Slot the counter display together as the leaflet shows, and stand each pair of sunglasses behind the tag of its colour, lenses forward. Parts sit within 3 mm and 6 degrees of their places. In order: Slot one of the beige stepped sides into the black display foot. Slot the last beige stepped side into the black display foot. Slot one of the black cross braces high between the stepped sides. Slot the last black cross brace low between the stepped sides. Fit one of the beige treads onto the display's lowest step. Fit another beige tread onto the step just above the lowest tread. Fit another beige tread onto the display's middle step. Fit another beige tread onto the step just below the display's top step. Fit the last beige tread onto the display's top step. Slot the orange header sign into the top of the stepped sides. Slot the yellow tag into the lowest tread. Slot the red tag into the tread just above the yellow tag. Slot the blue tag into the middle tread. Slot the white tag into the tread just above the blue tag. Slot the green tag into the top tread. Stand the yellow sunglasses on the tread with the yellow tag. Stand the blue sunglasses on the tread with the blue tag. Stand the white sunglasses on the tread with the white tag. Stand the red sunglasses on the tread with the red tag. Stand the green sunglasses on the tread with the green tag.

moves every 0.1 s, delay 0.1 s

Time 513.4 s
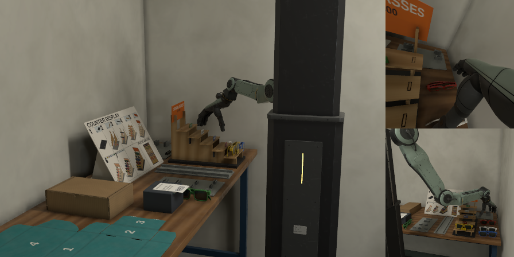C513 R518637866486599490442500582115t519468637i527643637m505644638r484645633e588575775

R488506509499517504500
R490506507499517503500
R493507505499516503500
R494507505500515504500
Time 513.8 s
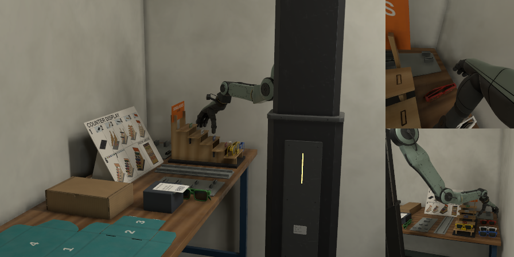C513 R513639870478597492466500594115t519468637i527643637m505644638r484645633e584574775

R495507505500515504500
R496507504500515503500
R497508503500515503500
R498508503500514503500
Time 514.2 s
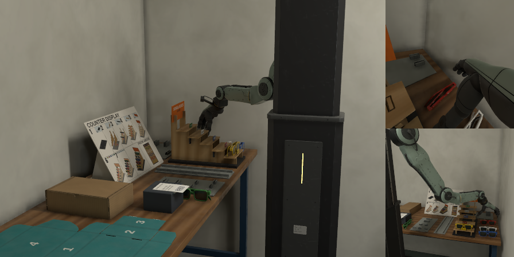C513 R511642872472596496485500599115t519468637i527643637m505644638r484645633e582574774

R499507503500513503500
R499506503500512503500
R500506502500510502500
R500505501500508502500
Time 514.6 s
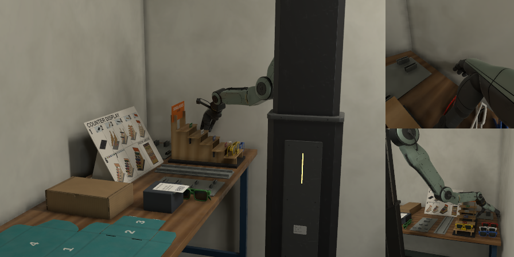C513 R510646874467595502506500600115t519468637i527643637m505644638r484645633e580573774

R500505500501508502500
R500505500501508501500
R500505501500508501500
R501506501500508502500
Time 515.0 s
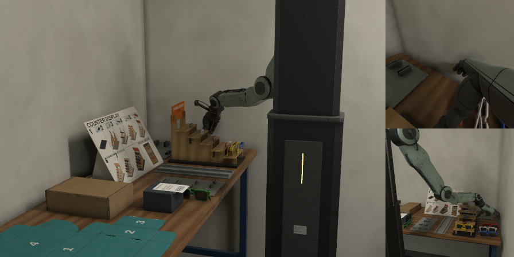C513 R510648874465594507519500598115t519468637i527643637m505644638r484644633e578573774

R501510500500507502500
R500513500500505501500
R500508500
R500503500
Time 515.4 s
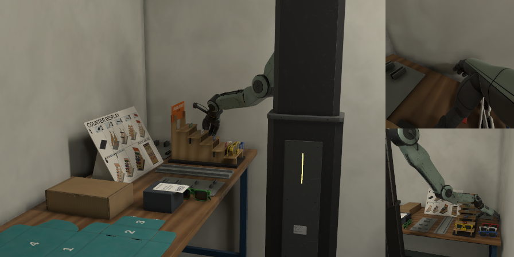C513 R510653875464593510529501596115t519468637i527643637m505644638r484644633e575571775

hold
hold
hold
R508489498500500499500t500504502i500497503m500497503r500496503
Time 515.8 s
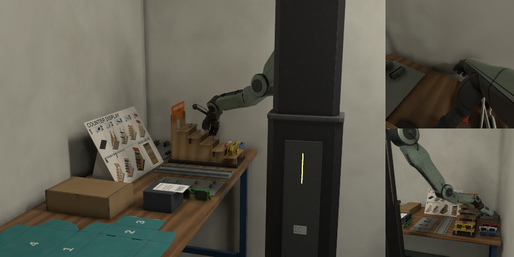C513 R510653875464593510529500596115t519468637i527643637m505644638r484644633e575570776

R516478495500500498500t500502501i500499500m500499500
R523476491499500498500t500506503i500497501m500497501
R527478489499500498500t500501500i500498501m500498501
R529481488i500499501m500499501
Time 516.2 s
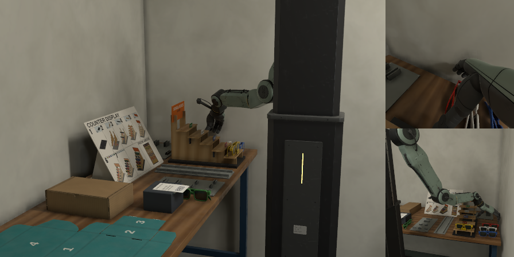C513 R518644872467594510529500596115t519472639i527641638m505641639r484641636e581576769

R531482488499500498500t500503501i500497502m500498501
R534483487499499497500t500500501i500500501m500500501
R538484485499499497500t500502501m500499500
R542490481498500496500t500499499m500501500
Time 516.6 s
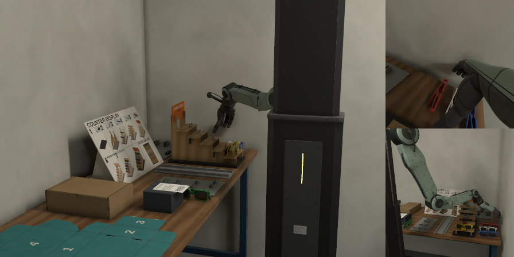C513 R534636866470595509529500596115t519474640i527640640m505640641r484641636e594584758

R544498479498500493500t500499499
R541513480497499490500
R536525484496499487500
R528528494495500486500
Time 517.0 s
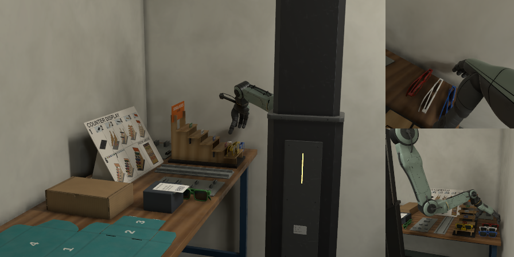C513 R551639858481598506528500596115t519473639i527640640m505641641r484641636e600587750

R520526502496500487500
R511524505497500490500
R504522503498500493500
R501512501
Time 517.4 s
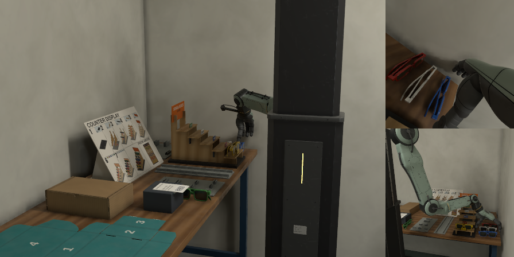C513 R559651858499600500528500596115t519473639i527640640m505641641r484641636e598586753

R501504499
R500500500500500499500
R500500500
hold
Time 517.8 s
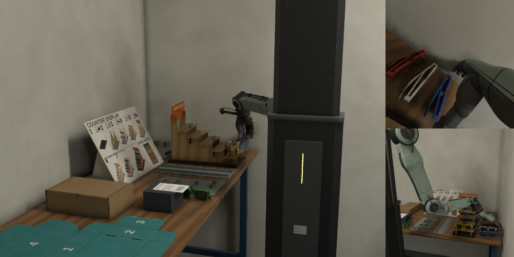C513 R559652858500600500528500596115t519473639i527640640m505641641r484641636e598586754

hold
hold
R500506500
R500512500
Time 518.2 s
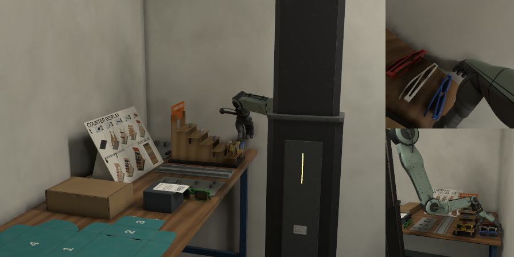C513 R559653858500600500528500596115t519473639i527640640m505641641r484641636e598586754

R501514500
R501513500
R500508500
hold
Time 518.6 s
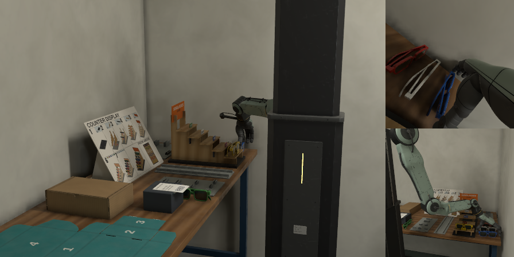C513 R560659858500600500528500596115t519473639i527640640m505641641r484641636e597586754

hold
Rt500501501i500497501m500498501r500499501
Rt500505503i500494504m500494504r500495504
Rt500508505i500491506m500491506r500492506
Rt500511507i500489507m500489507r500489507
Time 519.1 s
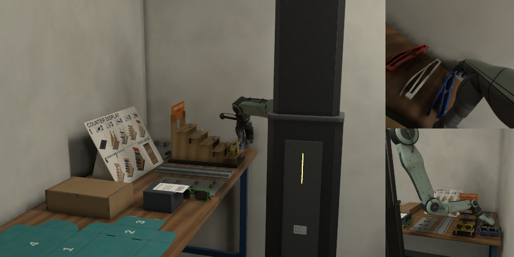C513 R560659858500600500528500596115t519474640i527637641m505639642r484639638e597586754

Rt500505504i500494504m500499501r500494503
Rt501501499i500498500m500502498r500497501
Rt501506500i500495500m500502497
Rt501509501i499493501m500499499
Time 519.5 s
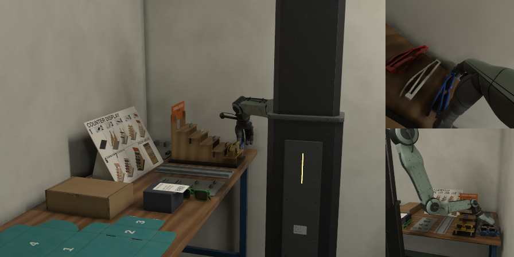C513 R560658858500600500528500596115t519477642i527635644m505633645r484630643e598586754

hold
Rt500508503i499490504m500497502r500498501
Ri500488505
Rt499506502
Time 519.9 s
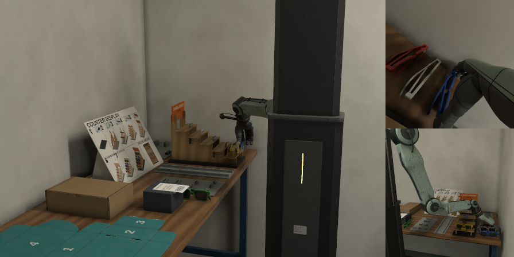C513 R560659858500600500528500596115t520481643i527636643m505631646r484629644e597586754

Rm500499500r500499501
R500499500
R500494500
R500485500
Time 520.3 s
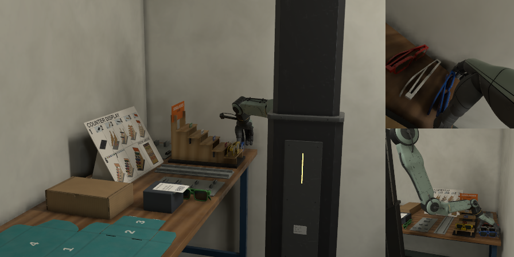C513 R560658858500600500528500596115t519481644i528636643m505629646r484628645e598586754

R497472499
R493462497500501500500
R485457492
R478456487500502500500t501505501i499488504
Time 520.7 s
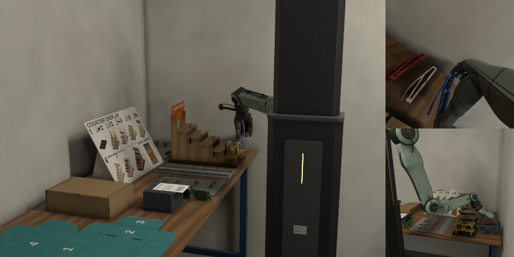C513 R556642856500600500529500596115t519481644i528636643m505629646r484627645e597586753

R472460481
R469467475500501500500
R467474470500501500500
R465479466
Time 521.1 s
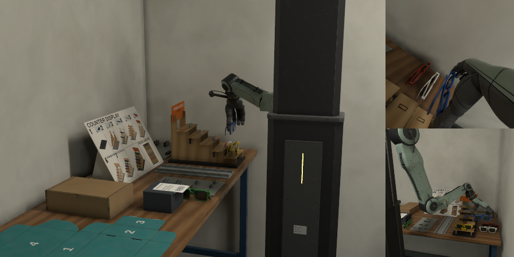C513 R545628848500600502531499595115t520481644i528636643m505629646r484627645e594586751

R464484464499501500500
R463488464
R464495466500501500500t499504501
R468502470
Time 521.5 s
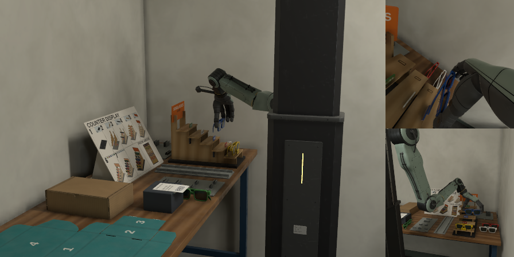C513 R528622830500600502533498594115t520481644i528636643m505629646r484627645e588585747

R476507477499501500500
R483511484499501500500i499487505
R491515491
R498518497500501500500
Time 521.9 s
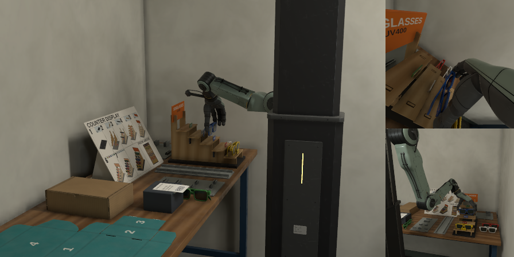C513 R520626823501600502534498594115t520480643i528636644m505629646r484627645e585585746

R500512499
hold
R500500500
hold
hold
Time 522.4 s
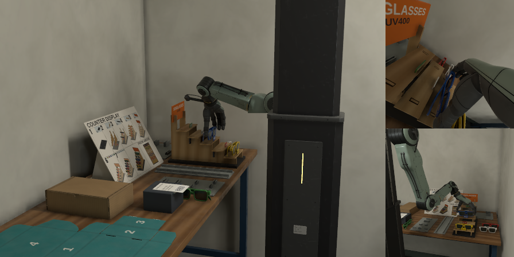C513 R520630822501600502535498594115t520480643i528635644m505629646r484627645e585585746

hold
R501502500499499501500
R502505500
R501506500500500501500
R500505499
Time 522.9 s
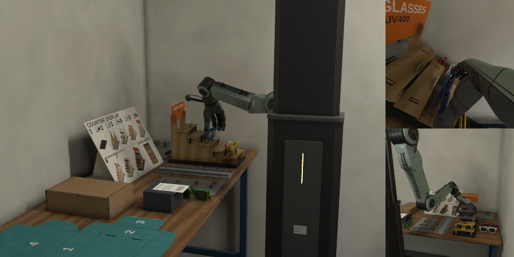C513 R520632822500600501534499594115t520480643i528635644m505629646r484627645e586585745

R500503499
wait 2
Rt499504500
hold
Ri500486505
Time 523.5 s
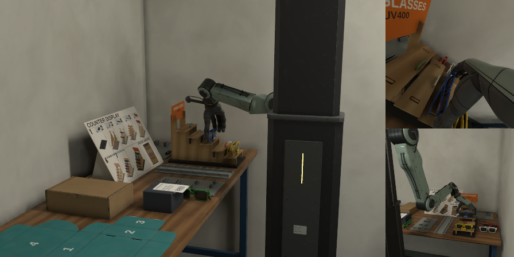C513 R520633822499600501535499594115t519480643i528635644m505629646r484627645e586585745

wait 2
Rt500503501i499494502
Rt500501500i499500500
Rt500499500i500501500m500501500r500501500
Rt500499499i500501499m500501499r500501499
Rt499499499m500502499r500502499
Rt499499499i500500499m500502498r500502499
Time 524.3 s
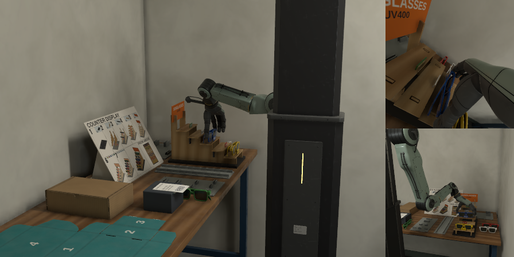C513 R520633822499600501535499594115t519478642i528637643m505630646r484628645e586585745

Rt501495497i500505496m500506496r500506497
Rt505493496m500508496r500508495
Rt501495497i500503497m500507497r500508494
Rt499499499r500507495
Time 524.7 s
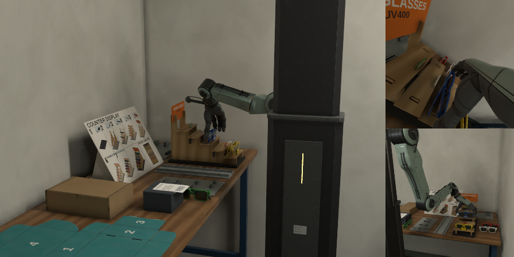C513 R520633822499600501535499594115t522472638i528641640m505637642r484635640e586585745

Ri499499500m500502499
Rt499501501
hold
hold
R501488500i500500501
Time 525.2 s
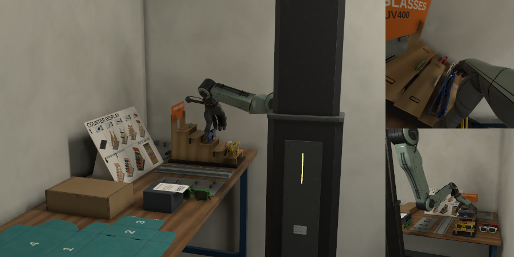C513 R520633822499600501535499594115t519472639i527640639m505640641r484641637e586585745

R503478503
R511477515
R520482527
R527494534499500500500
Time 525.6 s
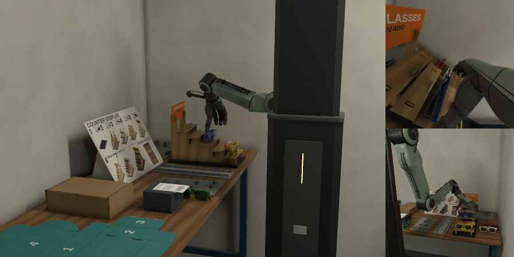C513 R522625825499600501535499594115t519472639i527640640m505640641r484641637e586585746

R531506536
R532512536
R531515535
R529518534
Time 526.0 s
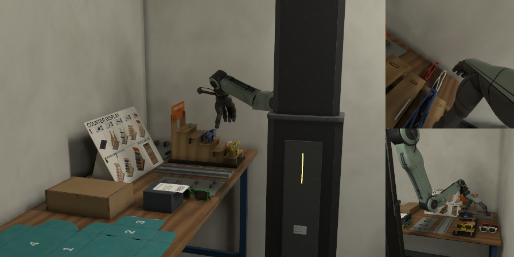C513 R537627842499600500534501594115t519472639i527640640m505640641r484641637e590585752

R526522534
R517527534
R506531531
R495531524
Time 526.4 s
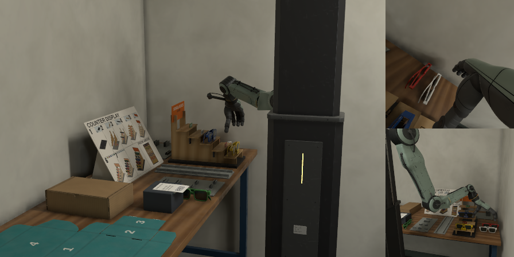C513 R546638857499600499534501594115t519472639i527640640m505640641r484641637e590583759

R488529516501500499500
R489527509
R493524504
R497514501
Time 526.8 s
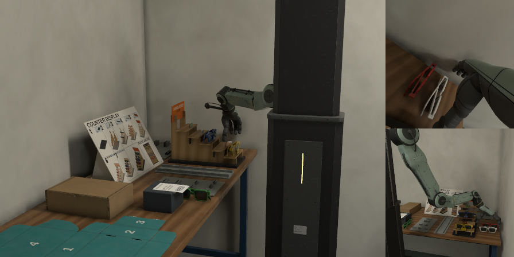C513 R543650864501600500534500594115t519472639i527640640m505640641r484641637e586579766

R499504499
hold
hold
hold
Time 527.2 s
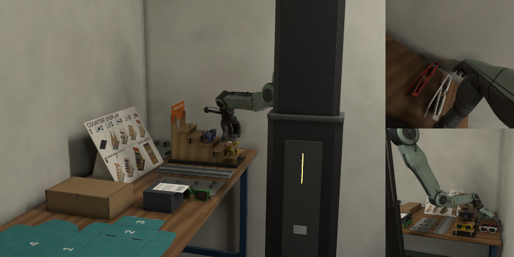C513 R542652864500600500534500594115t519472639i527640640m505640641r484641637e585579766

R500507500
R500513500
R500514499
R500512499500501501500
